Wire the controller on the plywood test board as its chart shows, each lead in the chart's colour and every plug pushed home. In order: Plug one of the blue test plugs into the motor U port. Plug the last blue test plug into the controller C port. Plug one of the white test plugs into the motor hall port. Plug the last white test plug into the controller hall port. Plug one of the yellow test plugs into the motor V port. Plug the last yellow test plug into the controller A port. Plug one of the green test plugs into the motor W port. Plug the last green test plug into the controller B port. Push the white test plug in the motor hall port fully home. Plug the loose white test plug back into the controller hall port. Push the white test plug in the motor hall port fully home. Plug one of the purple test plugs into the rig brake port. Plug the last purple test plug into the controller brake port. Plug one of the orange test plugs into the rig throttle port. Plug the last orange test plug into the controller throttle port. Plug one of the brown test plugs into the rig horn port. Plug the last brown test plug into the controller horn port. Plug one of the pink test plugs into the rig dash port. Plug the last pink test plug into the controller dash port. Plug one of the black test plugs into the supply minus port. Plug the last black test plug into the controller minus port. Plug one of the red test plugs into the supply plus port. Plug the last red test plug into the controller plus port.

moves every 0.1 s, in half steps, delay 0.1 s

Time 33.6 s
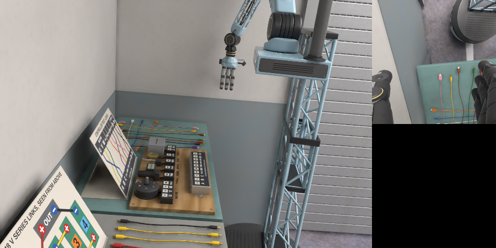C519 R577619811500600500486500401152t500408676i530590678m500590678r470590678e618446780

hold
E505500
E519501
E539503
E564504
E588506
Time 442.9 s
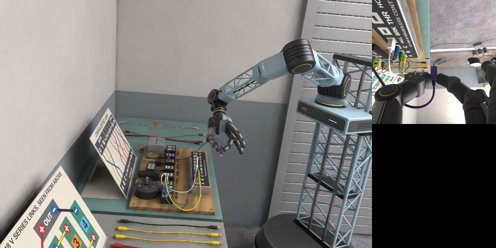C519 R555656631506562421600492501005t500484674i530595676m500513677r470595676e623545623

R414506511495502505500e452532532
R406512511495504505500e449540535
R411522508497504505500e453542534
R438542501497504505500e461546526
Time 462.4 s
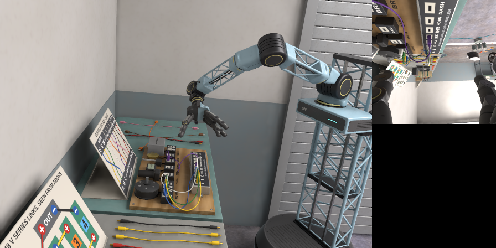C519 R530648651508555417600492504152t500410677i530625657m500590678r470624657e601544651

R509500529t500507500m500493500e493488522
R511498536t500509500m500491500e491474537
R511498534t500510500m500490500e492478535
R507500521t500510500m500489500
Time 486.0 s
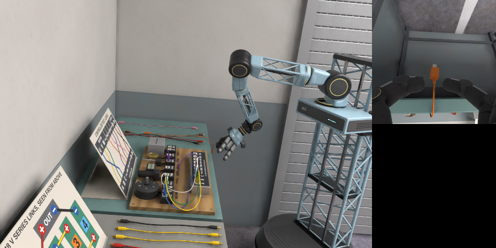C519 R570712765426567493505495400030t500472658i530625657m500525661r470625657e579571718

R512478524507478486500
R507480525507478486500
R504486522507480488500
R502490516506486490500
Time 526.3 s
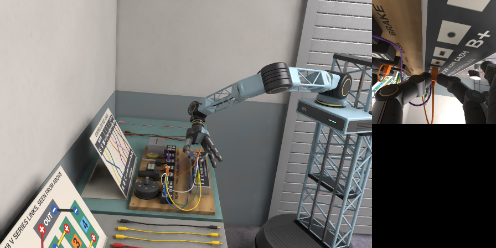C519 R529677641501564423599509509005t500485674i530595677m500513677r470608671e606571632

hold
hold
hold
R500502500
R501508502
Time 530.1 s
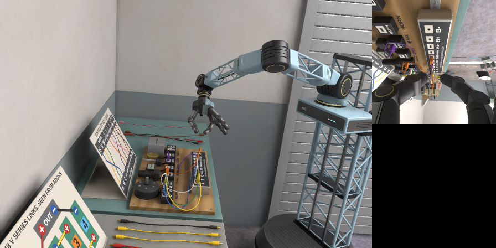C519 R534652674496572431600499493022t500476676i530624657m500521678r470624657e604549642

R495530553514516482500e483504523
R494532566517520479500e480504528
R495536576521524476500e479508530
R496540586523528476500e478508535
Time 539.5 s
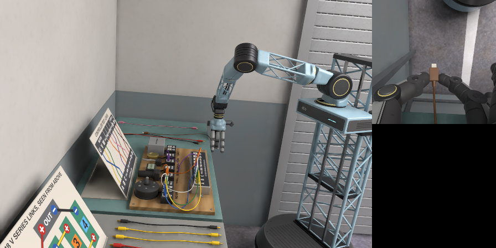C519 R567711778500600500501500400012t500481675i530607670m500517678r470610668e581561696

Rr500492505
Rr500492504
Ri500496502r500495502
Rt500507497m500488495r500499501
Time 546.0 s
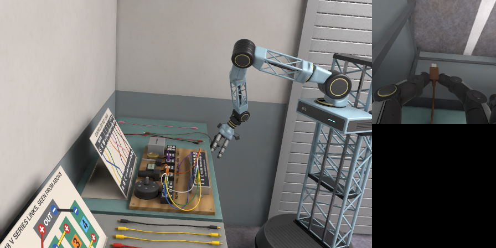C519 R564714776447585502501503400011t500481675i530617663m500516678r470618663e581558715

R525414502499502480500i500492505r500492505
R512410499497500474500i500492505r500492505e537394468
R502418499497500472500i500492505r500492505e536412462
R494424500497500472500i500492505r500492505e537420468
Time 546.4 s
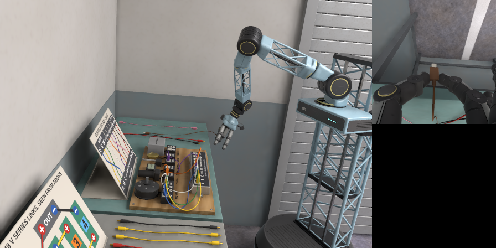C519 R570699777457590502500502400011t500482675i530608669m500516678r470608669e587540712

R488418501497500474500i500492505r500492504e530440449
R484408500498502476500e527456429
R474400494498502478500e530456434
R462392496500500484500i500499500r500496502e535450445
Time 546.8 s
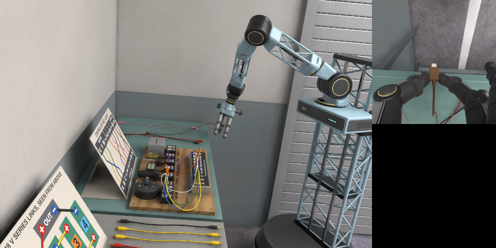C519 R568681776474597500500500400011t500482675i530599675m500516678r470598675e594526701

R450384497500500492500e537452451
R440382491
R437384488i500498501
R433386490500500500500
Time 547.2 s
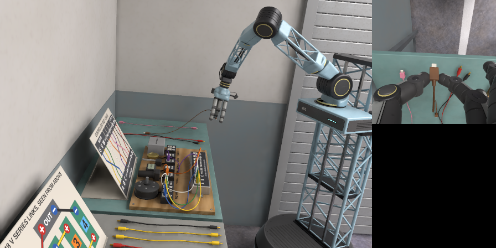C519 R559657775481598500500500400011t500482675i530598675m500516678r470595676e602516691

R429388490501500502500
R422394485500500506500
R415400483499500511500
R407408485500500515500
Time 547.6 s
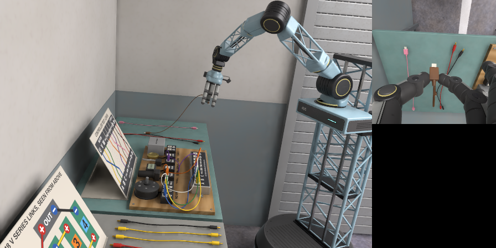C519 R544634773479598500500500400011t500482675i530596676m500516678r470594677e608509685

R400414483500500516500
R397418479501500518500
R400420481501500518500
R400420483499500519500
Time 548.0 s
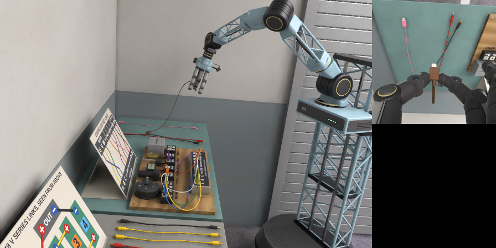C519 R523615769469595500500500400011t500482675i530596676m500516678r470594677e610507683

R400420483499498519500
R400422481499498521500
R400422481501500520500
R400420483501500520500
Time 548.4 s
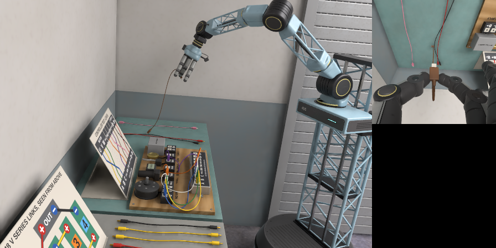C519 R501598765457590499500499400011t500482675i530596676m500516678r470594677e609507685

R400420483499500521500
R400420483499500521500
R402422482499500519500
R411432484501500518500
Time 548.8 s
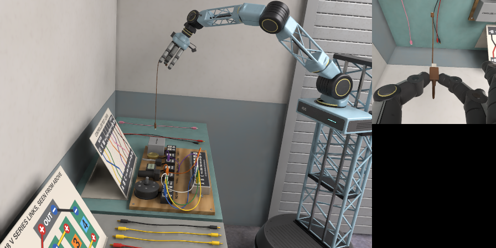C519 R479580761446584500500500400011t500482675i530596676m500516678r470594677e606511688

R426442486500500516500
R446456489499500513500
R461468492501498510500
R479484497
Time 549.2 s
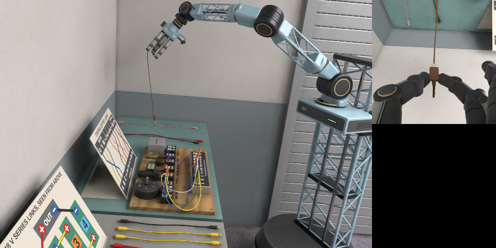C519 R463567758438579500500500400011t500482675i530596676m500516678r470594677e601515693

R492494500499500504500
hold
R502500499
hold
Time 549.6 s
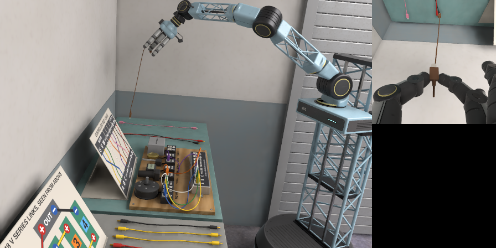C519 R460565758436577500500500400011t500482675i530596676m500516678r470594677e601516694

hold
R520500499500500494500
R547498496501500487500
R574496491499500482500
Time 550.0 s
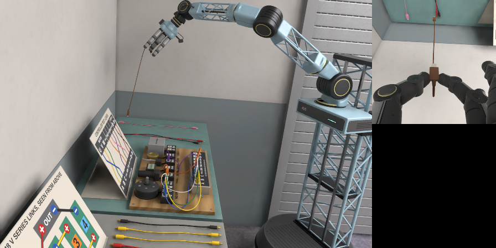C519 R461566758437578500500500400011t500482675i530596676m500516678r470594677e601515693

R594494490500500475500
R613498489500500469500
R623498487501500465500
R628496485501500463500
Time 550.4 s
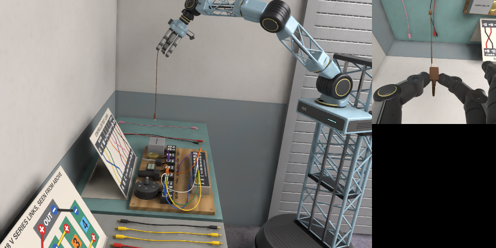C519 R478565756448585500500500400011t500482675i530596676m500516678r470594677e609508687

R629496487501500463500
R629498489501500463500
R629500487500500461500
R628498485500500461500e531478477
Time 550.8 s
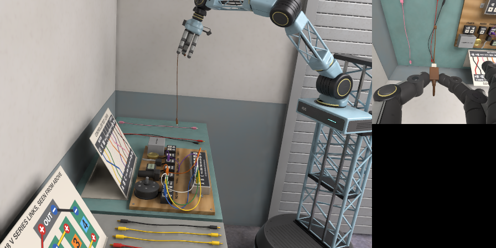C519 R509565753473596500501500400011t500482675i530596676m500516678r470594677e618501679

R625498486500502461500e529480478
R611498490502502467500
R593500490501500471500
R568500493500500477500
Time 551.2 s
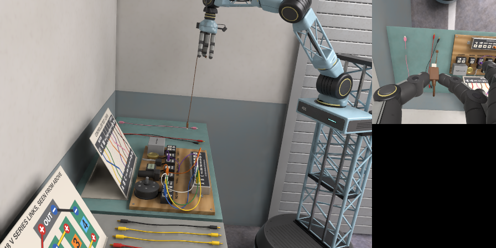C519 R535565750496600500500500400011t500482675i530596676m500516678r470594677e625495673

R549498498500500484500
R527498499499500490500
hold
hold
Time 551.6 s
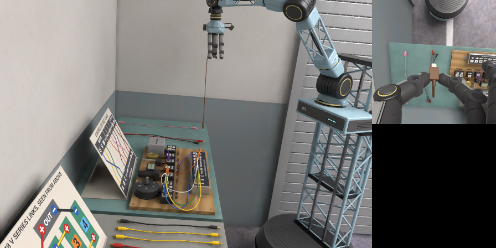C519 R547565748507600500501500400011t500482675i530596676m500516678r470594677e628494671

hold
hold
hold
R519500493499500498500
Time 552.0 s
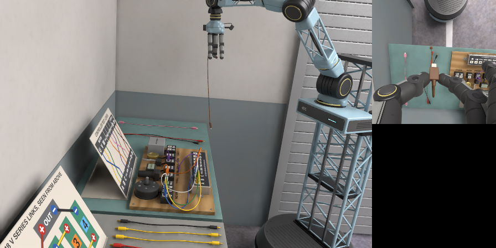C519 R547565748508600500501500400011t500482675i530596676m500516678r470594677e628494671

R544500485501500496500
R570498476501500496500
R587498467500500494500
R596498465500500492500
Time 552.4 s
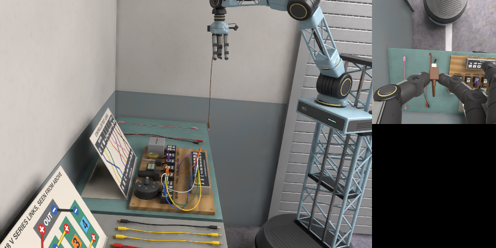C519 R555565745510599500501500400011t500482675i530596676m500516678r470594677e634491667

R598498464500500492500
R598498464500500492500e564488452
R601500466499502490500e537522420
R597504460499502490500e531532413
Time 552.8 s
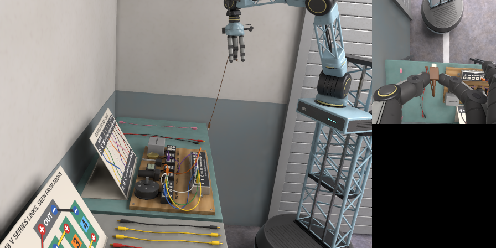C519 R576565738514599500501500400011t500482675i530596676m500516678r470594677e650485658

R595522451501500489500e545522426
R588544450501500487500e546518438
R551578450499500488500
R510604450499500490500
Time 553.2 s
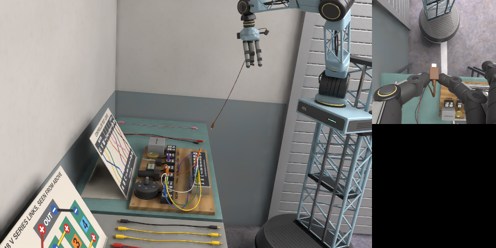C519 R597570728520598501500501400011t500482675i530596676m500516678r470594677e660490642

R486618454499500490500
R480616456500500492500
R476616457500500494500
R477612459499500496500
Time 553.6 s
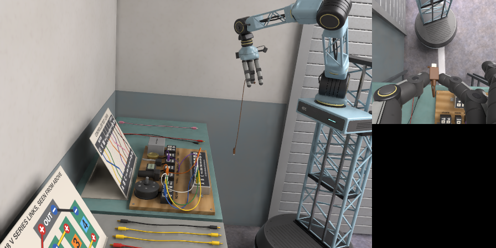C519 R596594718528596500500500400011t500482675i530596676m500516678r470594677e653500634

R481596466499500496500
R485576473499500498500
R486556479
R492538486498500501500
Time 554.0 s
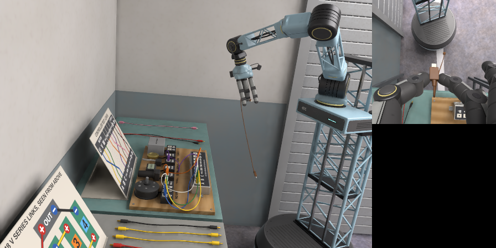C519 R592615710532595501500501400011t500482675i530596676m500516678r470594677e644511629

R497518495
hold
R499500498500500500500
hold
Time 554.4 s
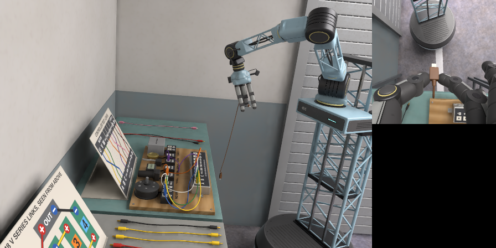C519 R591620709532595500500500400011t500482675i530596676m500516678r470594677e642513628

hold
R482506494500500508500
R459516486500500516500
R434528476500500523500
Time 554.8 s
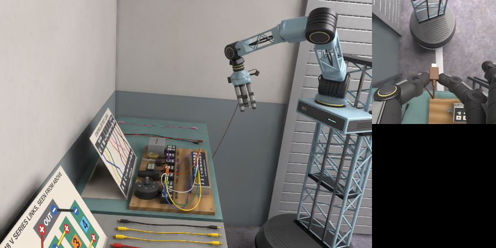C519 R590620708532595500500500400011t500482675i530596676m500516678r470594677e642513628

R413536469499500529500
R398544465499500535500
R388548459500500541500
R383548456498498542500
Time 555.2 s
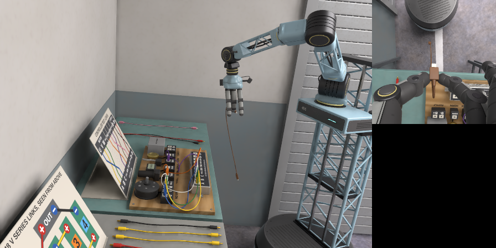C519 R572628702511599500500500400011t500482675i530596676m500516678r470594677e641516626

R384548452498498542500
R384548452498498540500
R385548447497498538500
R385548447497498538500
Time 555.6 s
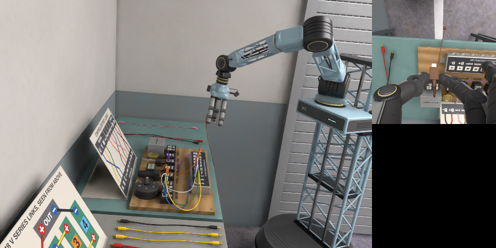C519 R546639692484599500501500400011t500482675i530596676m500516678r470594677e638522624

R386548449497498538500
R387548447496498538500e473548491
R384550445496498538500e470560487
R387552447497498538500e469574483
